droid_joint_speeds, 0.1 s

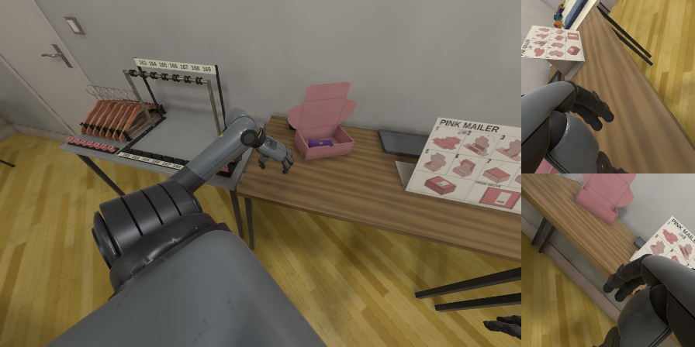R joints -14 36 15 138 69 -79 -25, 431 -277 917, 12 13 -98, 69 70 18, 73, tips 17 2 123, 28 92 125, 6 91 125, -17 91 121. L joints -16 42 22 137 65 -83 -36, 426 362 928, 18 16 -97, -65 76 0, 63, tips 17 -7 124, 27 -87 125, 6 -87 125, -16 -87 121. Torso joints 630. Base. Head 49 48. Camera 101 60 1383, 44 51 -74, 76 -65 0

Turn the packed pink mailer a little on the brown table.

[0.00, 0.00, 0.00, 0.00, 0.00, 0.00, 0.00, 0.24, 0.000, 0.000, 0.000, 0.000, 0.000, 0.000, 0.000, 0.000, 0.000, 0.000, 0.000, 0.000, 0.00, 0.00, 0.00, 0.00, 0.00, 0.00, 0.00, 0.34, 0.000, 0.000, 0.000, 0.000, 0.000, 0.000, 0.000, 0.000, 0.000, 0.000, 0.000, 0.000, 0.000, -0.066, -0.001, 0.37, 0.00, 0.00]
